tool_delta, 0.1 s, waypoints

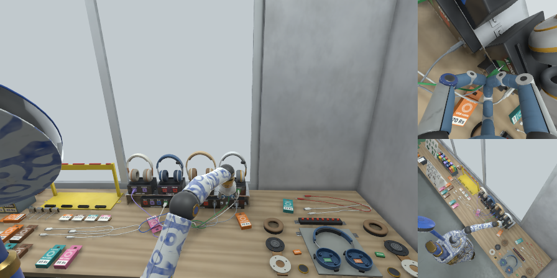R 75 683 1011, 7 85 53, 90 -28 33, 2, tips 0 -10 134, 6 3 129, -8 6 135. Base. Camera 784, -1 33 94, 100 4 0

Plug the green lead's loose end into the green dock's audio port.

R497498497499501501498t500506496i498500499m509493492 B500500500
